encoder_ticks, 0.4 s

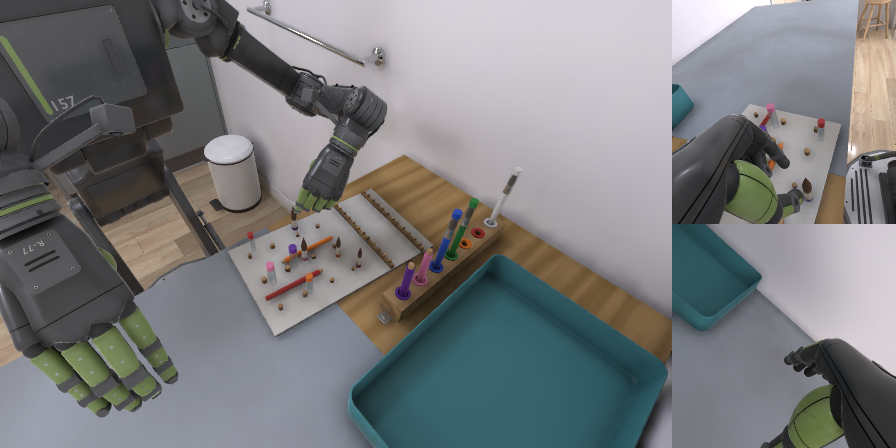R joints 73 34 -57 109 -132 99 -122, 524 -130 245, 0 0 -100, 100 0 0, 96, tips 15 -12 123, 21 106 124, 4 106 125, -13 107 122, -28 104 102. L joints 17 45 -10 107 91 -91 -22, 361 218 95, -38 -23 -90, -51 86 0, 14, tips 15 -27 124, 15 -68 126, 6 -43 74, -10 -40 66, -21 -39 60. Torso joints 425. Base. Camera 769 -98 570, -48 49 -73, 70 71 2
2876,2438,1403,3284,551,3175,656,96,15,-12,123,21,106,124,4,106,125,-13,107,122,-28,104,102,2240,2558,1933,3264,3081,1008,1800,14,15,-27,124,15,-68,126,6,-43,74,-10,-40,66,-21,-39,60,425,0,0,2048

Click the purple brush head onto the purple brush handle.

2876,2438,1403,3284,551,3175,655,96,15,-12,123,21,106,124,4,106,125,-13,107,122,-28,104,102,2173,2547,1920,3267,3041,1055,1760,14,16,-27,124,15,-67,126,6,-43,74,-10,-40,66,-21,-39,59,425,0,0,2048
